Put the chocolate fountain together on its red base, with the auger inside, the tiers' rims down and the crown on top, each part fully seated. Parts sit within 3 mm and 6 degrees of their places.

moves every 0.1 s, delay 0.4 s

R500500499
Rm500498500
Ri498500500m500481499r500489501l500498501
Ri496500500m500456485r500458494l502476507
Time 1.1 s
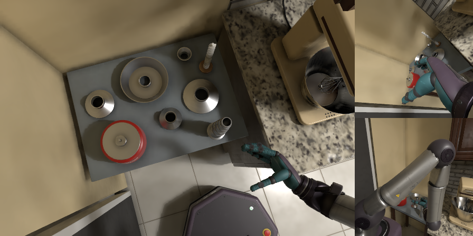C580 R550685249400499493493525597096t515488623i521606624m504606625r487607622l472604602e608595213

Ri495500500m502444462r502436467l506446496
Rm502458456r503448447l507438468
Ri498500500m502481468r502475456l504461454
Rl502488462
Rm500499494
Rm500500495r500501495l501501494
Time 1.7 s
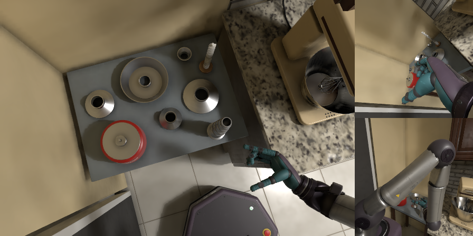C580 R550685249400499493493525597076t515488623i517605624m505553600r488551604l476564606e608595213

R500496499l500500498
R500490499e500490500
R500480499e500481500
R500471499e499472499
R500466499e498467497
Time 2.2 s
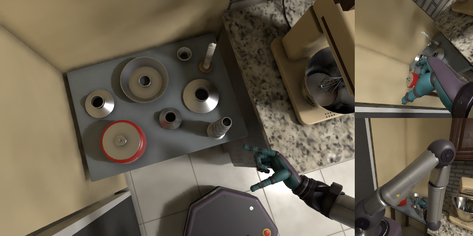C580 R550685249400499493493525597072t515488623i516605624m506543575r490540568l479539560e608595213

R499467499e498467497
R499469499e499470499
R500474499e502475502
R500482499e503482505
hold
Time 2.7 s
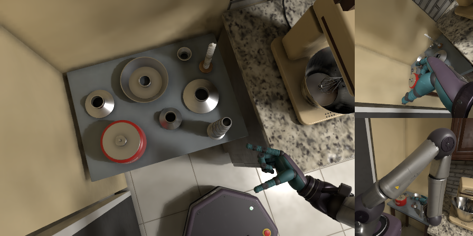C580 R550677249400499493493525597072t515488623i516605624m506543574r490540566l478539560e608588213

hold
hold
hold
hold
B506504500
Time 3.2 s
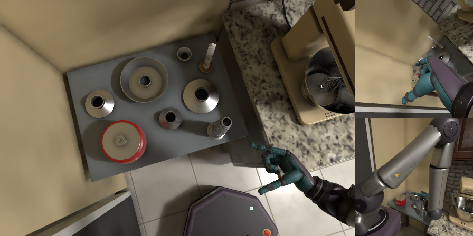C580 R550668249400499493493525597072t515488623i516605624m506543574r490540566l478539560e608578213

B517511500
B530520500
B540526500
B548531500
B552533500
B552534500
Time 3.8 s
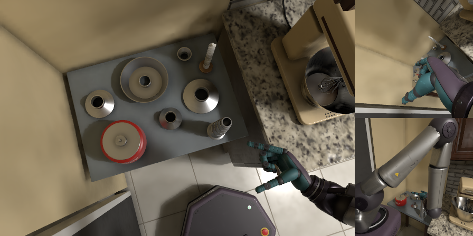C580 R547668250400499493493525597072t515488623i516605624m506543574r490540566l478539560e605578215

B548532500
B542528500
B533522500
B522514500
B510506500
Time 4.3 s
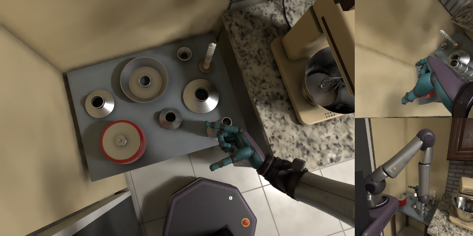C580 R518668264400499493493525597072t515488623i516605624m506543574r490540566l478539560e579578227

hold
hold
hold
hold
hold
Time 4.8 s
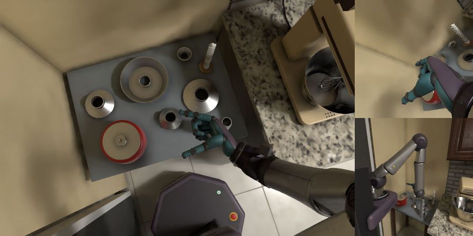C580 R504668270400499493493525597072t515488623i516605624m506543574r490540566l478539560e562578235

hold
hold
R492507499499502497500t500504501i500496501
R484515499498505493500t500512501i499489501
R472526499497508489500t500511501i500492501
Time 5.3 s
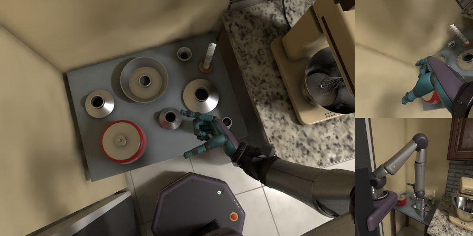C580 R505668270400499493493525597072t515488623i516605624m506543574r490540566l478539560e562578235

R465534499496511486500t500506500i500494500
R461538500495512484500t500503501i500496501
R460538501495513483500t500501500i500498500
R462537504495512482500
R464535506494512482500
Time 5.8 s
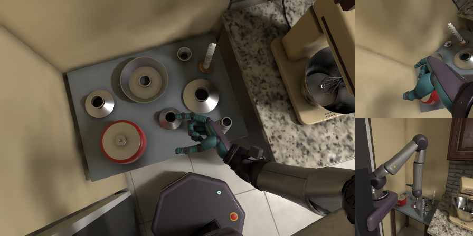C580 R499673271400507498500527596056t515499624i515596625m506543574r490540566l478539560e561579237

R467533510494512483500
R469530514494513483500
R471528519495513483500
R473527523495513482500
R475525527495514482500
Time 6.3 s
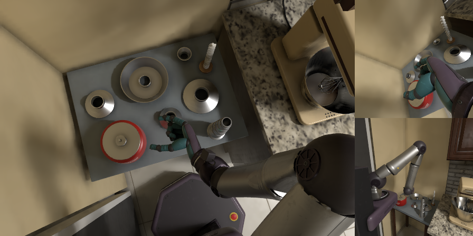C580 R485688273405527512521531593053t515500624i515593625m506543574r490540566l478539560e550584247

R477524532494514481500
R479523536494514481500
R482524539494514481500
R486524542494514481500
R490525544494514481500
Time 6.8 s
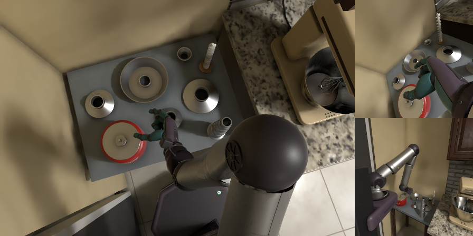C580 R473702283419552526546529584054t515500624i515594625m506543574r490540566l478539560e527585254

R494524545495513482500
R497523545495512483500
R500522543496511484500
R501520541496510486500
R502520539496509486500
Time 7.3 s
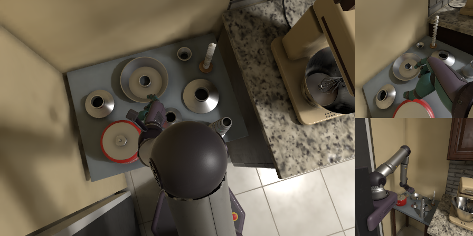C580 R468713299441574534567520572054t515500624i515594625m506543574r490540566l478539560e503586252

R503521538496509487500
R503527537496509487500
R503533535496508488500
R504534525497506491500
R503529515498504494500
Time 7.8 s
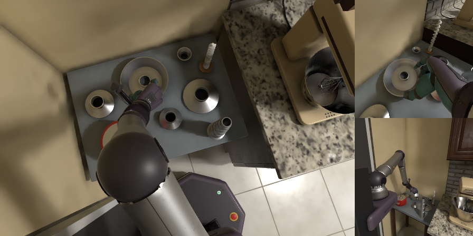C580 R468723317463586536579509560054t515500624i515594625m506543574r490540566l478539560e483595249

R503519505
hold
hold
R501500500
hold
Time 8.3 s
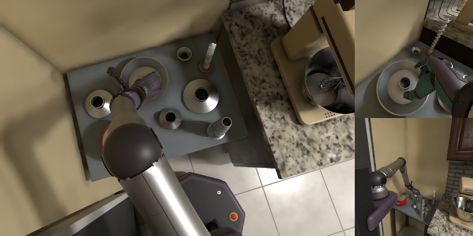C580 R469735328478591534585500553054t515500624i515594625m506543574r490540566l478539560e480612255

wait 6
R499509502t500505500i500494500
R498520504500500501500
R497530506t500505500i500494500
R496532507t500504500i500496500
R496529507t500512500i500489500m500500498r500500498l501500498
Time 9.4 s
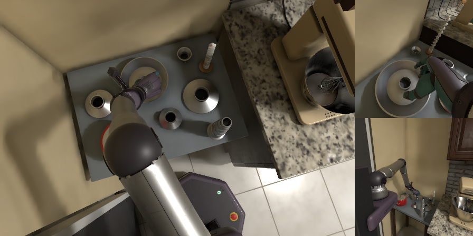C580 R470737328479591535585500552054t515500624i515594625m506543574r490540566l478539560e480614255

R496524506t500501500i499500500m501500500r500500499l501500500
R498516504i500503500m500500501
Rm500500501r500500501l500500501
Ri500502500
hold
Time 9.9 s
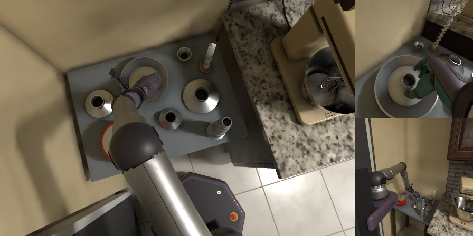C580 R468747331479591534585500552041t515508624i515584625m506543574r490540566l479539559e480625257

hold
hold
R501499499
hold
R502498499
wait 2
R501499499
hold
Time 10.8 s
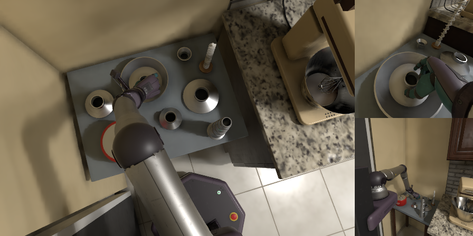C580 R467751332478591535585500552044t515506624i515587625m506543574r490540566l479539560e480630258

hold
Rt499505500i500495500
hold
Rt500505500i500495500
Rt500504500i500495500
Rt500503500i500495500
Rt500503500i500495500
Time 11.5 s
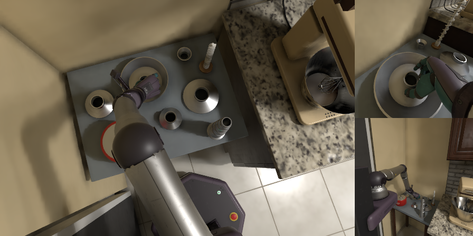C580 R468751332478591535585500552043t515507624i515586625m506543574r490540566l479539560e480629258

Rt500503500i500495500
Rt500504500i500495500
Rt500499500i500495500
Rt501500500i500499500
Rt501507499i501493499m500500499r500500499l500500499
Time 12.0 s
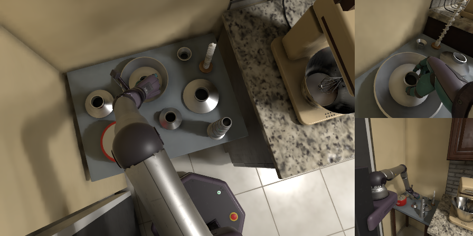C580 R468751332478591535585500552031t515514624i515577625m506543574r490540566l479539560e480629258

Rt501515498i501487497m500500497r500500497l501500497
Rt501518497i502483496
Rm500500497r500500497
Rt501518497i502483496m500500497r500500497l501500497
Rm500500497
R501494499m500500497r500500497
R501485499m500500497r500500497l500500498
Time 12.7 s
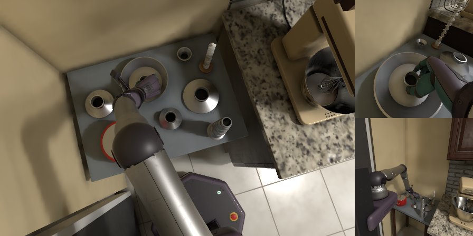C580 R468751332478591535585500552027t515516624i515573625m506543572r490540564l479539557e480629258

R501474499
R501464500m500500497r500501497l500501498
R501463499
R501467499
R501476499m500501498r500501499l500501499
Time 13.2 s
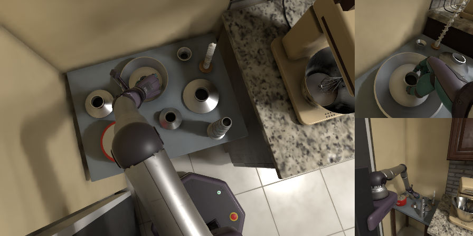C580 R468749332478591534585500552027t514516624i515573625m506544567r490539560l479539554e480628258

hold
hold
Rr499501499l500501499
hold
hold
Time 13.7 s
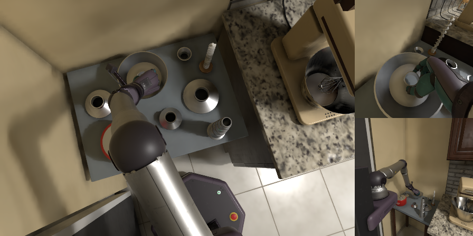C580 R468737332478591535585500552027t514516624i515573625m506544563r490541557l479541552e482617257

R498493491m500501500r500502499
R495486481501499500500
R491478467501498500500
R488472456500497500500e484463477
R486468449500497500500
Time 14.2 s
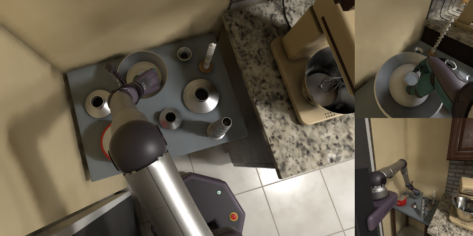C580 R468736332478591534585500552028t514516624i515573625m506545563r490542556l478542551e482616257

R485466445500497500500
R485468443500497500500
R485470442500496500500
R486473440500496500500
R486475439500495500500
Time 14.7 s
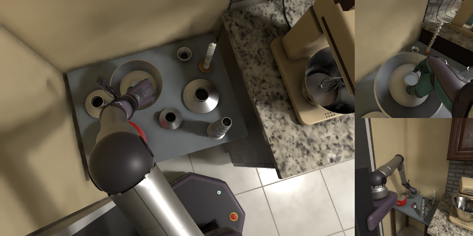C580 R463727317477591534583500555028t514516624i515573625m506545563r490543555l478542550e477604250

R486477438500495500500
R485480438499494501500
R485489440499494501500
R486500444500494501500
R490517459500495500500
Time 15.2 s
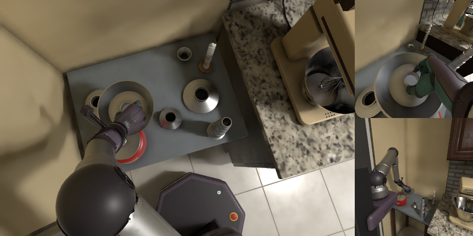C580 R457716293475591534580500560028t514516624i515573625m506545563r490543555l478542550e473589238

R494529475
R498533489
R500528496
R502517499
hold
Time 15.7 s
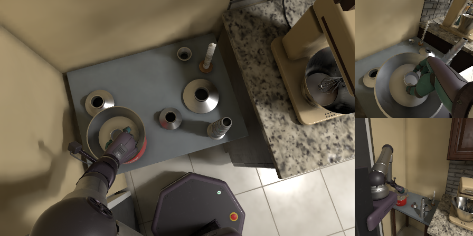C580 R451715272472591531575500566028t514516624i515573625m506545563r490543555l478542550e469584227

R502502500
hold
hold
hold
hold
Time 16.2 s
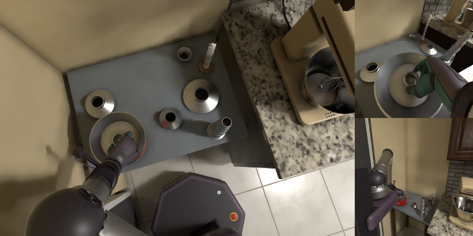C580 R450724270472591531575500566028t514516624i515573625m506545563r490543555l478542550e463592229

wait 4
R501499499
R501500499
R501502499
R501504499
R501506500
R501506500
R501506500
R501506499
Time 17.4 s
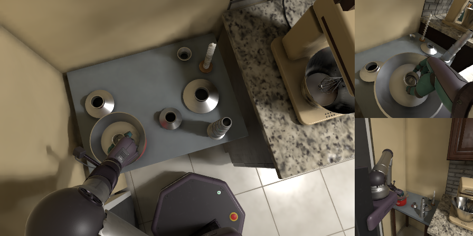C580 R450725270472591531575500566028t514516624i515573625m506545563r490543555l478542550e463593229

R501506499
R502506500
R502505500
hold
hold
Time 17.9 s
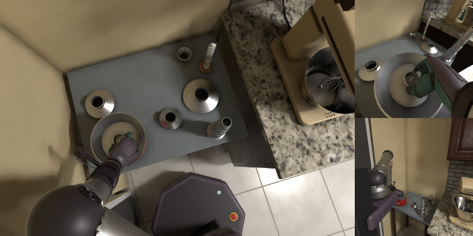C580 R450727270472591531575500566028t514516624i515573625m506545563r490543555l478542550e461596230

hold
R501499500
hold
hold
hold
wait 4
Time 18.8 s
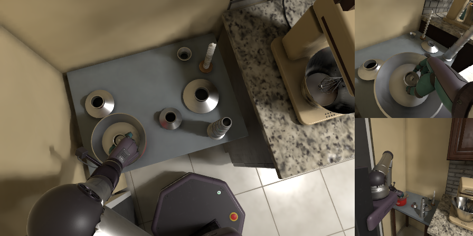C580 R450729270472591531575500566028t515516624i515573625m506545563r490543555l478542550e461597230

Rt502514498i502487498
R502501500t501505500i501496500
R502502499t500499500i500501500
Rt500497500i500503500
Rt499495500i499505500
R501500500t500484500i500519500m500499505r500498504l500498504
Rm500498507l500499503
Rt500491500m500498507r500498507l501498506
Rt500498500m500500506r500500504l501499503
Rm500500505r500500503l500500502
Rr500500502l500500502
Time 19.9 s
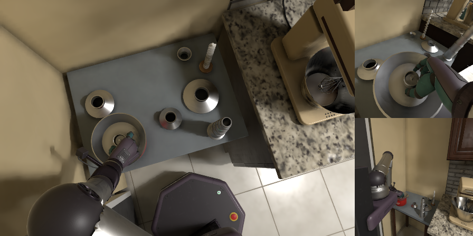C580 R450730270472591531575500566045t515505625i514586626m506545565r490542557l478541552e460598230

Rr500500502
Rr500500502
Rr500500502l500500502
hold
Rr500499501
R502497499l501500501
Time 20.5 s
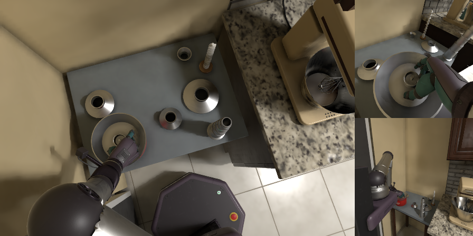C580 R450730270472591531575500566054t515500625i515593625m506543574r490541564l478539558e460598231

R505489496
R508478493
R513466491
R519459492
R529457503
R539460516
R547464528
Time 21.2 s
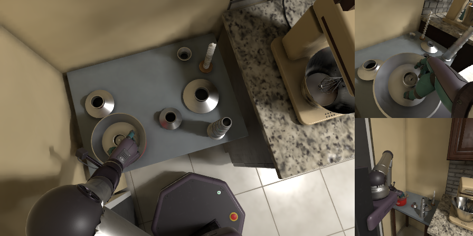C580 R451727269472591531575500566054t515500625i515593625m506543574r490540566l479539560e461595230

R551467535
R553471538501501501500
R553474540502502501500
R554480542503503502500
R554484544504503502500
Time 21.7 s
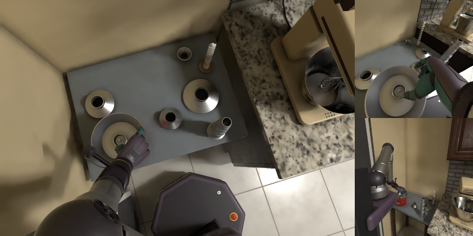C580 R462711272472591531575500566054t515500625i515593625m506543574r490540566l479539560e473579227

R555489545505504503500
R555493546506505504500
R555495547506506504500
R554496547507506504500
R554497546507506504500
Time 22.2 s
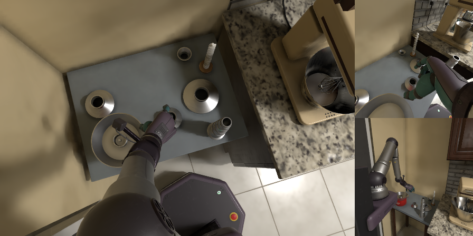C580 R483702289471590534576500564054t515500625i515593625m506543574r490540566l479539560e487572231

R554497546507506504500
R554497546507506504500
R553498546507506505500
R553504546509506506500
R551512544510507507500
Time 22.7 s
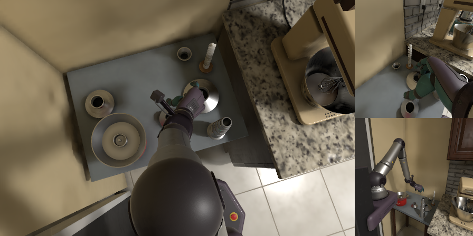C580 R504699308469585543581499559054t515500625i515593625m506543574r490540566l479539560e500574240

R546524538511508507500
R538533530511508507500
R525535519508506505500
R514531510
R505520503
